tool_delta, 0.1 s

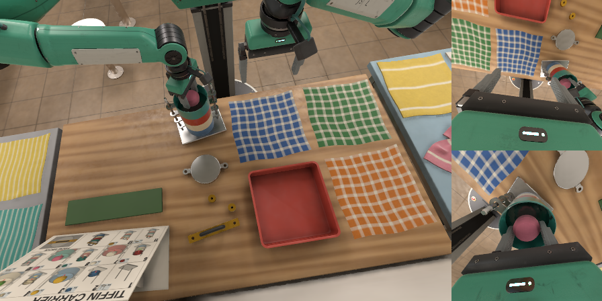R -155 568 410, 0 100 0, -37 0 -93, 55. L 76 385 338, 0 100 0, -99 0 -14, 110. Base. Camera 763, -6 93 36, 100 6 0

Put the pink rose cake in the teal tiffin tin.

R500500506500500500498 L500500500500500500500 B500500500
